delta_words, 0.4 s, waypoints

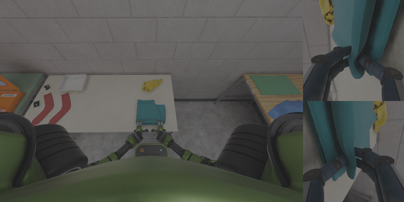R 79 962 287, -2 44 90, -1 -90 44, 2, tips 0 -15 143, 12 4 146, -12 4 147. L -113 962 285, -1 44 90, 1 90 -44, 2, tips 0 12 143, 12 -7 147, -12 -6 146. Base. Head 0 62. Camera 1824, 0 88 47, 100 0 0

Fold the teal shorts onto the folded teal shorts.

R up 5 tipaway 0 open 24t500488503i500522501m500521500 L up 4 tipaway 0 open 25t500515502i500481500m500479500 B500500500
